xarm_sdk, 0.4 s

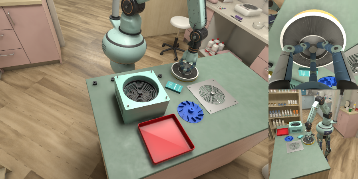R 231 -395 889, 0 0 -100, 26 -97 0, 25, tips 0 -19 146, 17 10 146, -19 11 146. Base. Camera -414 -1019 1560, 29 61 -74, 93 -35 7
arm.set_servo_cartesian([230.7, -395.3, 889.3, 179.9, 0.0, 14.8])
arm.set_gripper_position(149)
arm.move_thumb(0.0, -19.4, 146.1)
arm.move_index(17.2, 10.1, 146.0)
arm.move_middle(-19.1, 10.8, 146.2)
base.move(0.0, 0.0, 0.0)

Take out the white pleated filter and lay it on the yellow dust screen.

arm.set_servo_cartesian([230.6, -395.4, 889.1, 179.8, 0.0, 14.9])
arm.set_gripper_position(262)
arm.move_thumb(0.0, -28.6, 145.9)
arm.move_index(20.9, 12.3, 145.6)
arm.move_middle(-24.7, 14.3, 145.8)
base.move(0.2, -0.1, 0.0)
